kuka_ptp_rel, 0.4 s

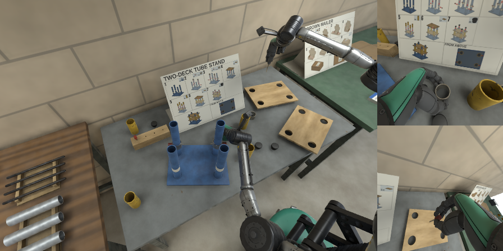R joints 104 27 -81 43 -130 88 -113, 718 -344 264, -1 0 -100, 58 -81 0, 5, tips 16 35 124, 24 54 126, 7 57 125, -10 43 56, -22 41 52. L joints 61 15 -61 70 31 -50 80, 660 -33 23, 8 -55 -83, -96 -27 9, 36, tips 15 -20 124, 24 -72 126, 7 -72 125, -10 -41 60, -21 -40 55. Torso joints 213. Base. Camera 361 445 770, 49 -37 -79, -64 -76 -4

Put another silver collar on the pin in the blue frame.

R: PTP_REL {A1 -0.69, A2 1.07, A3 3.91, A4 5.17, A5 5.39, A6 8.64, A7 10.46}
R: GRIP(0.0)
L: PTP_REL {A1 1.89, A2 0.95, A3 1.62, A4 3.85, A5 1.45, A6 -4.74, A7 -0.28}
L: GRIP(21.7)
L: SET_ring({ring_x 0.0, ring_y -0.4, ring_z -1.3})
L: SET_little({little_x -0.3, little_y -1.1, little_z -2.4})
